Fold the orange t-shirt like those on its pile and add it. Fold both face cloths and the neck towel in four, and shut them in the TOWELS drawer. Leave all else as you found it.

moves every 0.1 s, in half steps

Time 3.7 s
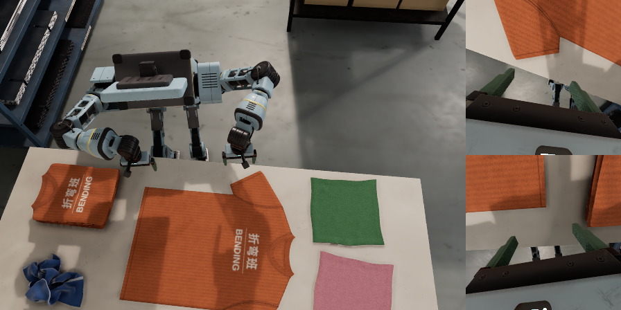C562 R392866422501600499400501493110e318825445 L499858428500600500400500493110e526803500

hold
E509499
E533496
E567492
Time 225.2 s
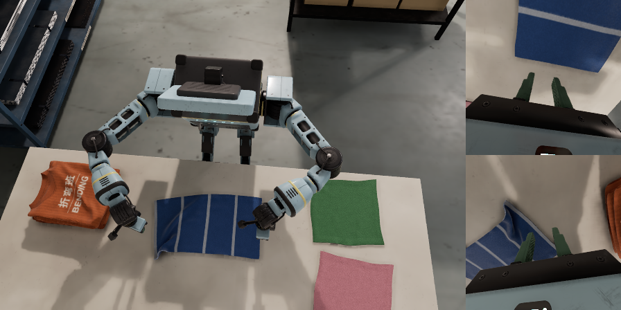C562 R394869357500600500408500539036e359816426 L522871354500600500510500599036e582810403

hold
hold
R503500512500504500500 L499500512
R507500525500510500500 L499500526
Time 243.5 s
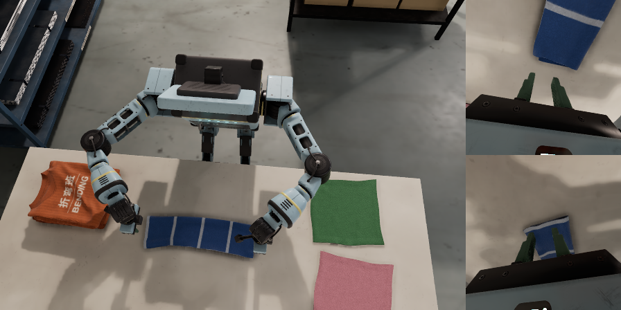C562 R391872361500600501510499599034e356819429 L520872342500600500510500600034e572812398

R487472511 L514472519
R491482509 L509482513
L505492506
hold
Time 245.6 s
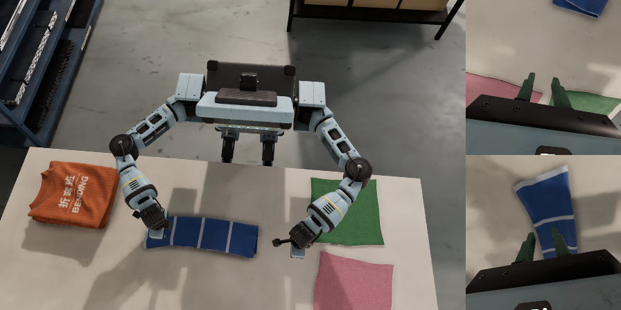C562 R421869354500600501510499599034e385817423 L553869337500600501509499600034e606810392

hold
hold
hold
hold
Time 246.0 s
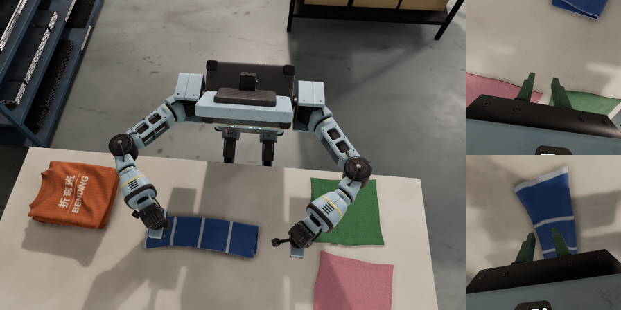C562 R421869355500600501510499599034e385817423 L553868337500600501509499600034e606810392

hold
hold
R496500500500496500500
R490500503500490500500
R484500505498484498500 L500498500
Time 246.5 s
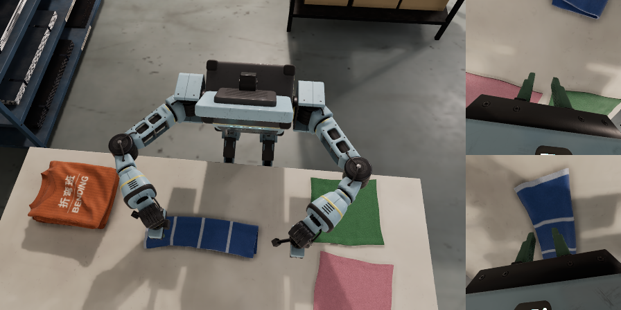C562 R420869355500600501506499600034e385817423 L553868337500600501509499600034e606810392

R480500506498480498503
R476502506498476498500 L500496502
R475502508498472498500 L502498502
R475502508498470498500 L504498502
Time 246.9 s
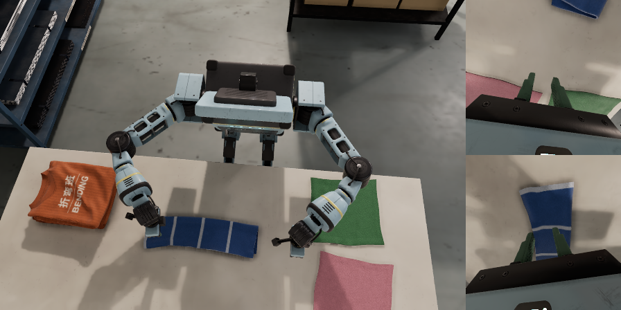C562 R415869356502600500489501599037e382818427 L553868337500600501509499600034e607810392

R474504506498470498500 L504498504
R476504506498470498500 L504496504
R477504508498472498500 L504496504
R478504506498472498500 L505498506
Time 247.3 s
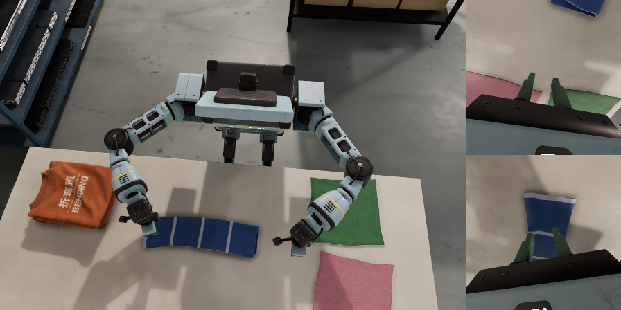C562 R410870358503600498467502594037e379819430 L554867338500600501509499600034e608810393

R480506506498470498500 L505498508
R482506506498470498500 L507498507
R482508506498470498500 L509498505
R482508506498470498500 L509498507
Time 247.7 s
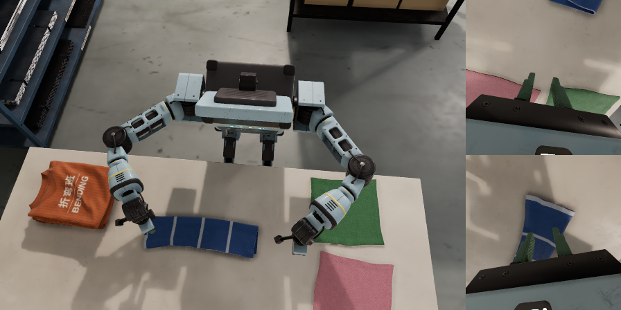C562 R406871359505600498446504584037e377820433 L555867339500600501509499600034e610809394

R482510506498470498500 L507498509
R484510505498472498500 L509498509
R486510505498472498500 L511498509
R486510503498470498500 L511498509
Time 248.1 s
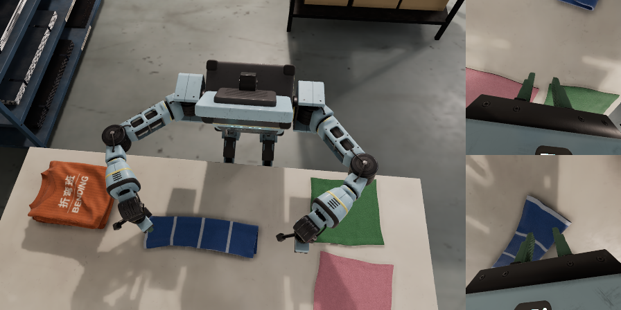C562 R402873360506600497429506570037e375821436 L557866341500600501509499600034e612809395

R488512503498470498500 L511498509
R490514503498472498500 L511498511
R490514503498472498500 L513500513
R490514503498470498500e497498506 L513500513
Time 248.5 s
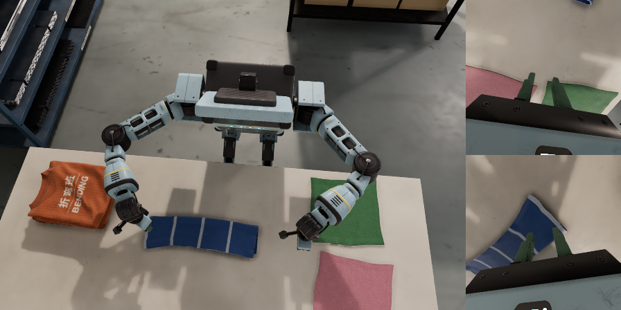C562 R400876361508600497416508553037e374822437 L560866344500600501509500600034e615809397

R492516503498470498503 L513500513
R494516503498470498500 L515498513
R494518503500470498500 L515500515
R496518502498472498500 L515500515
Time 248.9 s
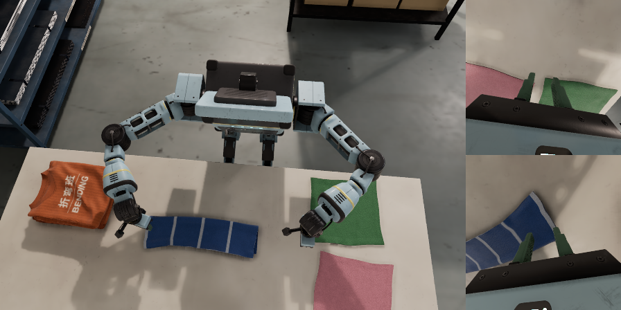C562 R398880362510599498406510532040e374823438 L563866347500600501509500600034e619809400

R498520502498472498500 L515500515
R498520500498472498500 L517498514
R498524500498474498500 L518500516
R500538500498484498500 L524500520
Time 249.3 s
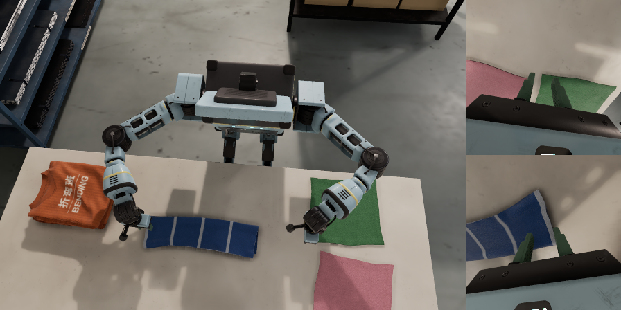C562 R398885362512599499401512512040e374825438 L566866350500600501509499600034e623810403

R500548500 L528500523
R500546500 L526500520
R500534500 L517500514e518496516
R500520500 L509500509e509492509
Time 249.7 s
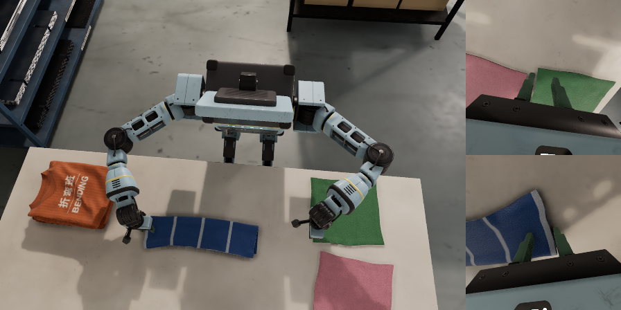C562 R398894362512599499401512509040e375828438 L572866354500600500509500600034e628810407

hold
hold
hold
hold
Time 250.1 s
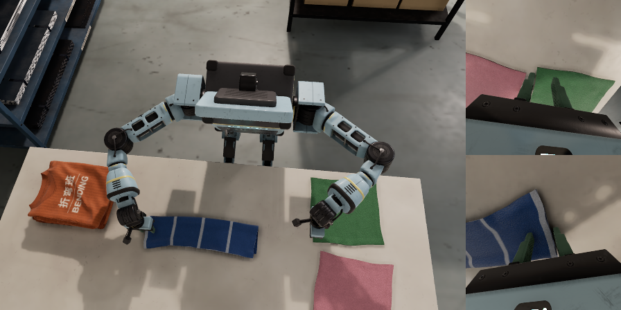C562 R398895362512599498401512509040e375829438 L572866355500600501509499600034e628809407

R500504500
R500506500
R500508500
R502508500
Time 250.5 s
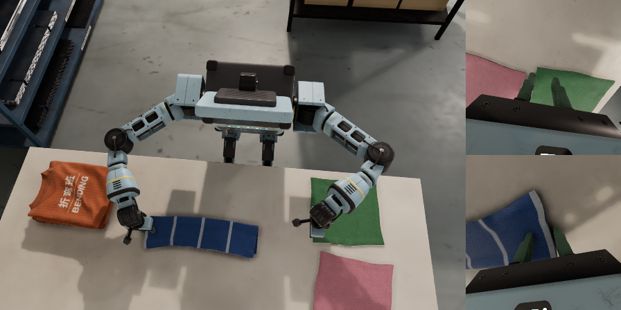C562 R398896362512599498401512510040e375829437 L572866355500600501509499600034e628809407

R502510502
R502508502
R500508500
R500508500
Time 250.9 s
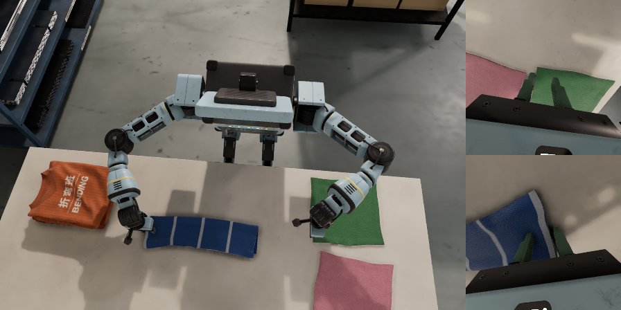C562 R398897362512599498401512510040e375830437 L572866355500600501509499600034e628809407

R502508500
hold
hold
R500508500502500500494
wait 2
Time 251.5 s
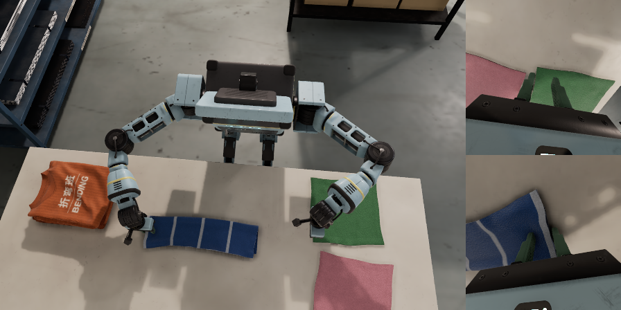C562 R398897362512599499401512510034e375830437 L572866355500600501509499600034e628809407

R500508500500500502497
R500508500500500502490
hold
R496508500500500502509
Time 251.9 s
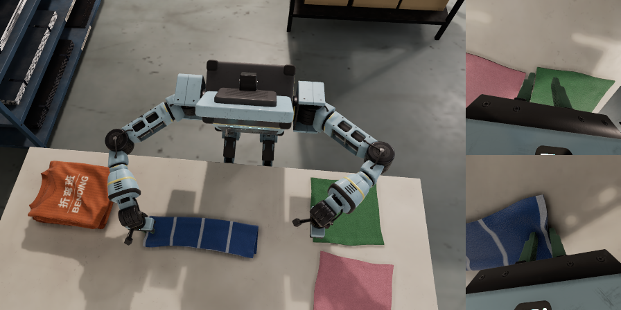C562 R399897362512599498401512509025e375830437 L572866355500600501509499600034e628809407

hold
hold
hold
R500508502502500500493
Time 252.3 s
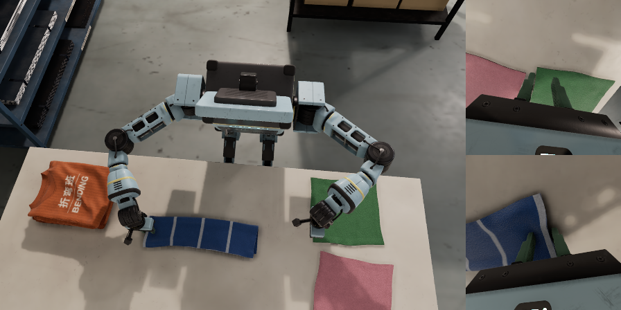C562 R398897362512599498401512510033e375830437 L572866355500600501509499600034e628809407

hold
hold
hold
R498508500500500502490
R498508500500500502490
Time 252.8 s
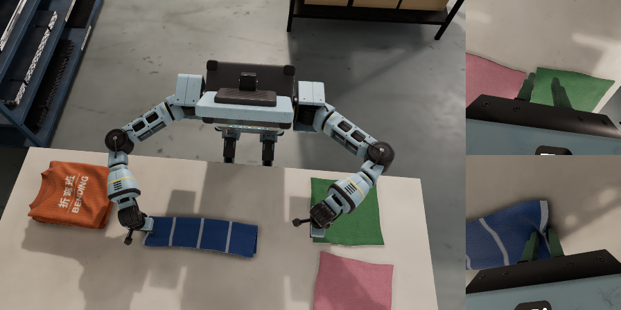C562 R399897362513599498401513510018e375830437 L572866355500600501509499600034e628809407

R498510502500500502494
hold
R496510502
hold
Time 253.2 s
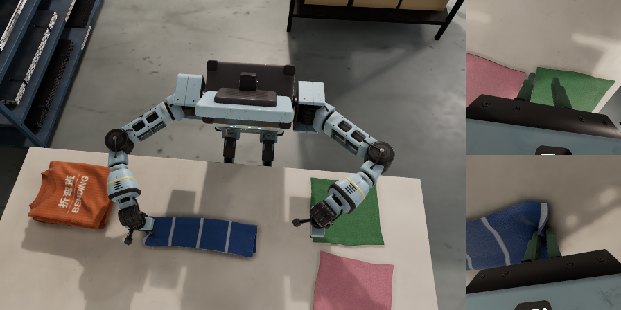C562 R399897362512599498401513509013e375830437 L572866355500600501509499600034e628809407

R496508502502500502493
R496508502502500502493
hold
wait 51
R498502502
